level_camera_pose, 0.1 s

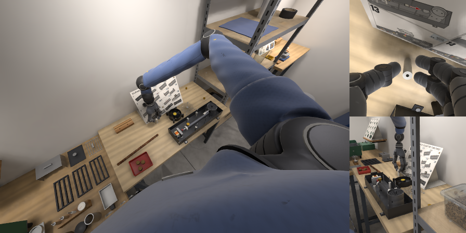R -164 826 553, 8 100 -5, 54 0 84, 22, tips 0 -23 177, 15 21 178, -15 22 179. Base. Head -24 55. Camera 1723, 0 82 57, 100 0 0
R459706388508600495554500584022t500500500i500500500m500500500 B500500500 E500500

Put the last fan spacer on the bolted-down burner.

R459706388507600495554500584021t500502500i500498500m500497500
